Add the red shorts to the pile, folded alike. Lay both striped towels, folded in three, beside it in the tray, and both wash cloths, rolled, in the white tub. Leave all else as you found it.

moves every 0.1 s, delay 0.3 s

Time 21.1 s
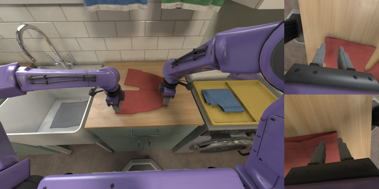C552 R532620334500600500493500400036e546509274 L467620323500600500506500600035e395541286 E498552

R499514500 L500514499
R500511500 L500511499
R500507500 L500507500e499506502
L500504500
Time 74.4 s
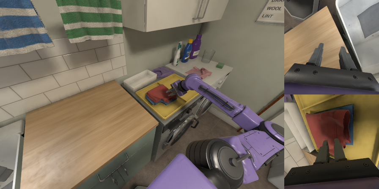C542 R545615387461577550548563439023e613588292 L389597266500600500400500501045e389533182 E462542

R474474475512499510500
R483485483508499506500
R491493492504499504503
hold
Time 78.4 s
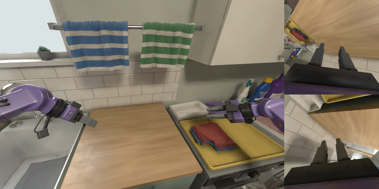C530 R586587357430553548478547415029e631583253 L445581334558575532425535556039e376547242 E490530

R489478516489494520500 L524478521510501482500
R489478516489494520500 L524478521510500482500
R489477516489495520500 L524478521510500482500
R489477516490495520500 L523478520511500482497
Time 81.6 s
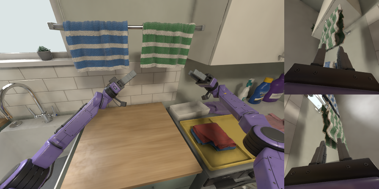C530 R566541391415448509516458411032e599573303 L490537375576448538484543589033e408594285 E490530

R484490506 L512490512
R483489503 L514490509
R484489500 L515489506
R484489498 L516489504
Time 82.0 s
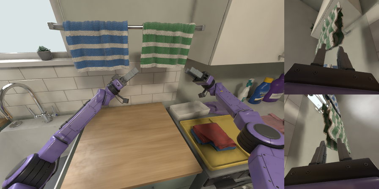C530 R562539393415448509516458411032e595572305 L493535379577448538484543589033e413591288 E490530

R484489497 L517489503
R483489497 L517489503
R482489496 L517489503
R484490497 L515490501
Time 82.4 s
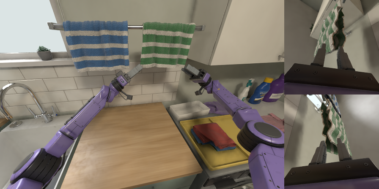C530 R556534393415448509516458411032e596570305 L499531381577448538484543589033e418587290 E490530

R488492497 L512492501
R492495498 L508495500
hold
R498499499
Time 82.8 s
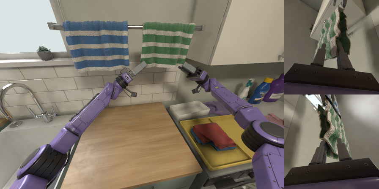C530 R551531392415448509516458411032e598568303 L503528382577448538484543589033e423584292 E490530

hold
hold
hold
hold
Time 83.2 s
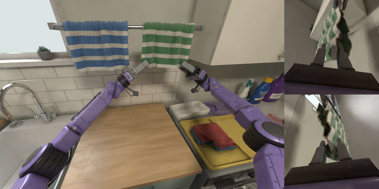C530 R550531392415448509516458411032e598568303 L504527382576448539484543589033e424584292 E490530

hold
hold
hold
hold
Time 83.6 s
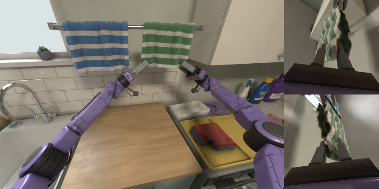C530 R550531392415448509516458411032e598568303 L504527382576448539484543589033e424584292 E490530

hold
hold
hold
hold
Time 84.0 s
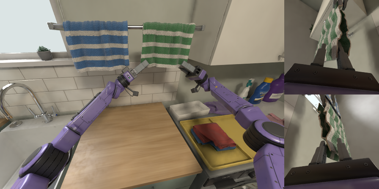C530 R550531392415448509516458411032e598568303 L504527382576448539484543589033e424584292 E490530

hold
hold
hold
hold
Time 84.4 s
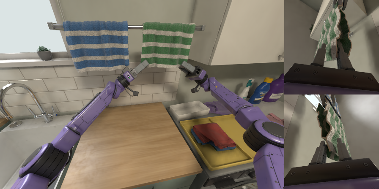C530 R550531392415448509516458411032e598568303 L504527382576448539484543589033e424584292 E490530

hold
hold
hold
hold
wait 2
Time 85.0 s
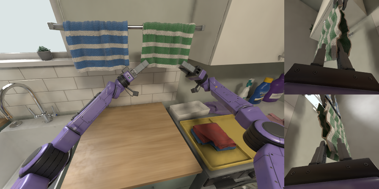C530 R550531392415448509516458411032e598568303 L504527382576448539484543589033e424584292 E490530

R500500500500500500484 L500500499500500500483
hold
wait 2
R500500500500500500492 L500499500500500500492
R500500500500500500492 L500499500500500500484
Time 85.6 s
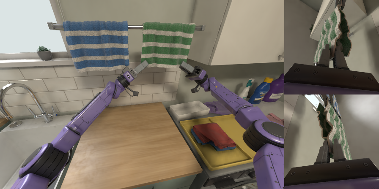C530 R550531392415448509516458411016e598568303 L504527382576448539484543589016e423584292 E490530

hold
hold
hold
hold
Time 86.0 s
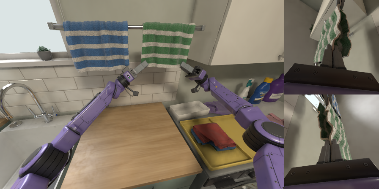C530 R550531392415448509516458411007e598568303 L504527382576448539484543589007e424584292 E490530

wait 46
R500500496496500500500 L499502497497500499500
R500501492492500499500 L500504493492500498500
R501502485486500498500 L499507486486500497500
R502503479481500496500 L500509481481500497500
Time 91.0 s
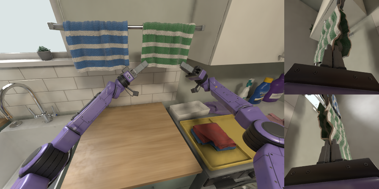C530 R550531392415448510516457411007e598568303 L504527382576448539484543589007e423584292 E490530

R501504476478500496500 L499511478478500497500
R500506475477500496500 L498512476477500496500
R499507475477500496500 L497511476477500496500
R499508475477500496500 L497512476477500496500
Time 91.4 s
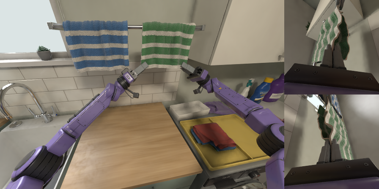C530 R551532386413454519514440421007e610566293 L504530377574454548486560579007e414586289 E490530

R498507474477500495500 L497511475477500496500
R498507473477499495500 L496510473477500496500
R497507471477499495500 L495510472477500496500
R496508471477499496500 L494509471477501496500
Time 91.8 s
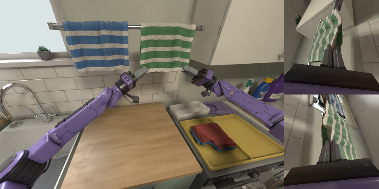C530 R551534378412464531511421440007e620566280 L503534369572464559489579561007e404584285 E490530

R495508470477500496500 L494510471477501497500
R494509470477500496500 L493509470477501497500e477479483
R494509469477500496500 L491509469477500497500
R493509468477500496500 L490509467476500496500
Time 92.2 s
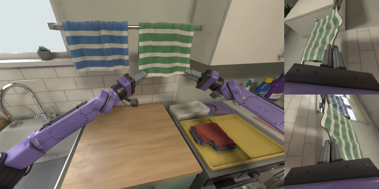C530 R549537368410478538507408463007e625569271 L501537360571477567494592538007e396578280 E490530

R491509468477500496500 L490509467477500496500
R490509468477499496500 L490509467477500496500
R489509468478499496500 L489509467478500497500
R489509468479500496500 L488508467478500497500
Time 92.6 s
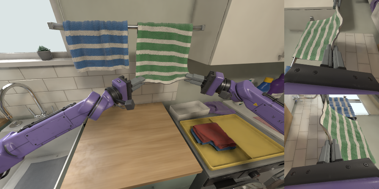C530 R548539359410491542503401485007e628575263 L499539350571491570498599515006e389572274 E490530

R488509467479500496500 L487508467479500497500
R486509466479500496500 L486508467479500497500
R485509466479500496500 L485508466480500497500
R484508467480500496500 L485508466480500497500e485497480
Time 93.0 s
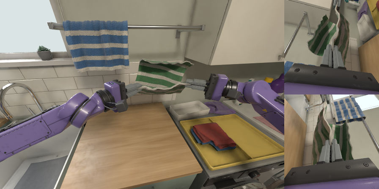C530 R544542349409505542499400509007e629579260 L495542339570506571502599490006e383567267 E490530

R486506471482500497500 L486507471483501497500e488500483
R488505476486500497500 L489506477486501498500e491501487
R492504485491499498500 L493504486491500498500
hold
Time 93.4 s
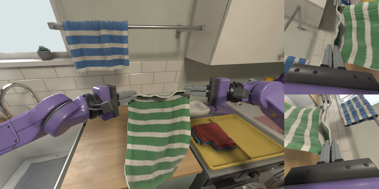C530 R539545338410519539494405532007e630580258 L490545328571519568506595468006e378566261 E490530

hold
hold
hold
R500500500
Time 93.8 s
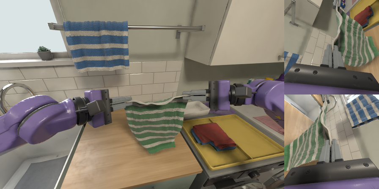C530 R537546333410524537492409541007e630580258 L488547323571524566508591458006e377566258 E490530

hold
hold
hold
hold
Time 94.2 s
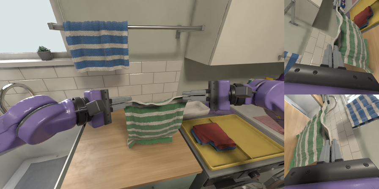C530 R537547333410524537492409541007e630580258 L488547324571524566508591458006e377566258 E490530

hold
hold
hold
hold
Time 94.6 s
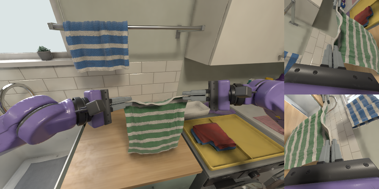C530 R537547333410524537492409541007e630580258 L488547324571524566508591458006e377566258 E490530

hold
hold
hold
hold
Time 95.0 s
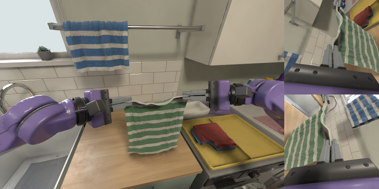C530 R537547333410524537492409541007e630580258 L488547324571524566508591458006e377566258 E490530

hold
hold
hold
hold
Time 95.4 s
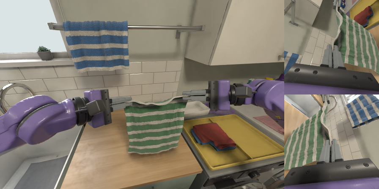C530 R537547333410524537492409541007e630580258 L488547324571524566508591458006e377566258 E490530

hold
hold
hold
hold
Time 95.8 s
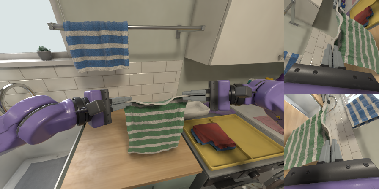C530 R537547333410524537492409541007e630580258 L488547324571524566508591458006e377566258 E490530

hold
hold
hold
hold
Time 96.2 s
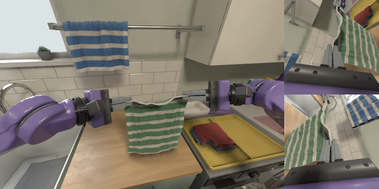C530 R537547333410524537492409541007e630580258 L488547324571524566508591458006e377566258 E490530

hold
hold
hold
hold
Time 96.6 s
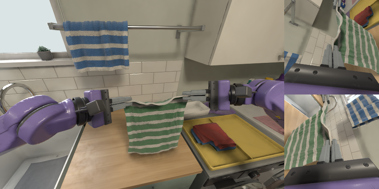C530 R537547333410524537492409541007e630580258 L488547324571524566508591458006e377566258 E490530

R498494502 L498494502
R496488504 L495488504
R493480508 L490480508
R490476511 L487476511
R488476514 L484476513
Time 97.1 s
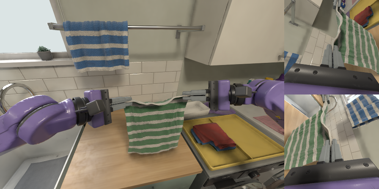C530 R537546333410524537492409541007e630579259 L488546324571524566508591458006e377566259 E490530

R487480516 L484479515
R486487517 L483486516500500500500
R485493518499501500500 L482493518
R484497519 L481498519499500500500
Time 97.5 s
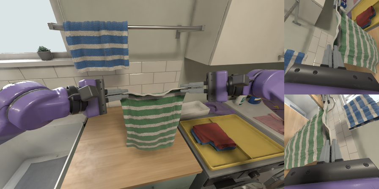C530 R534538337410525536492409541007e628570264 L483539327571524566508591458006e377564258 E490530

R483499520499500500500 L481500520
R482500521499500500500 L481500520498500500500
R481500522499500500500 L480500521
R481500523498501500500 L480500522498500500500
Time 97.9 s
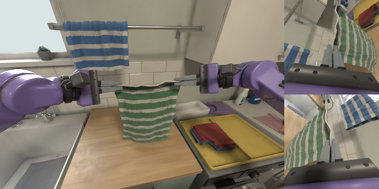C530 R528536343410525537492410542007e625563268 L478536333571525566508590458006e377565258 E490530

R480500523 L479500524
R478500524e484485520 L479500525
R477500525499500500500 L478500526499500499500
R477500527 L477500526498500499500
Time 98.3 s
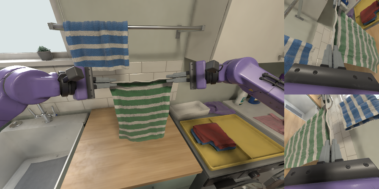C530 R521536351410526536492411544007e621557274 L470536341572526565507589456006e377566259 E490530

R477500527499500500500 L477500527
R479500523499500500500 L480500524
R483500519 L484500519
R489499511 L490499512
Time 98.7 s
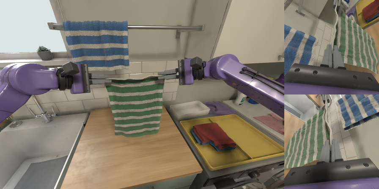C530 R515536358410527536491411545007e614551281 L464536349572526564508589455006e378567261 E490530

hold
L499499501
hold
hold
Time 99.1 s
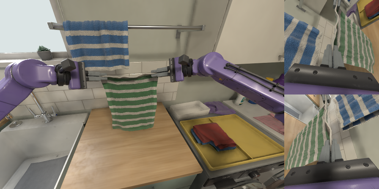C530 R509536364410527535491412546007e610549285 L459536355572527564508588454006e379568262 E490530

L500500500499500500500
hold
hold
hold
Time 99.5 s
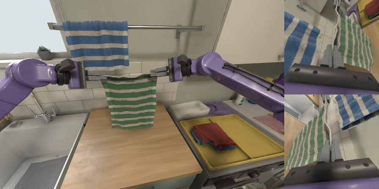C530 R509536365410527535491412546007e610549285 L459536355572527564508589454006e379568262 E490530

hold
E503507
E511528
E521554
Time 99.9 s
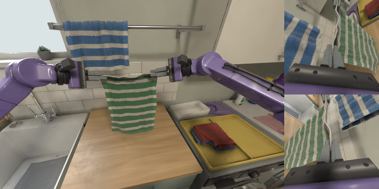C530 R509536365410527535491412546007e610549285 L459536355572527564508588454006e379567262 E490530

E527570
E525565
hold
hold
